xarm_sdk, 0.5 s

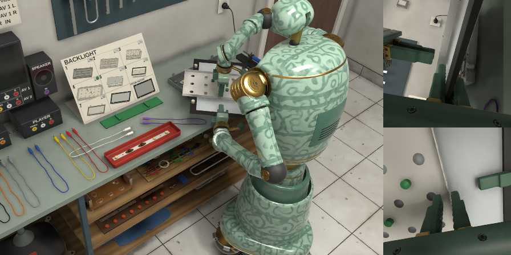R 356 103 152, 0 0 -100, -73 68 0, 15. L 305 145 113, 75 -66 1, 2 1 -100, 7. Base. Camera -691 1236 1314, 54 -50 -67, -64 -77 6
right.set_servo_cartesian([355.7, 103.3, 151.8, -179.8, 0.0, -132.8])
right.set_gripper_position(115)
left.set_servo_cartesian([304.8, 144.6, 112.5, -89.6, 0.9, -131.6])
left.set_gripper_position(52)
base.move(0.0, 0.0, 0.0)

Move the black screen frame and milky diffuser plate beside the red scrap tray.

right.set_servo_cartesian([354.5, 106.3, 130.9, -179.9, 0.4, -132.8])
left.set_servo_cartesian([304.9, 143.8, 114.2, -88.2, 0.9, -131.6])
left.set_gripper_position(0)
base.move(-0.1, -0.3, 0.0)
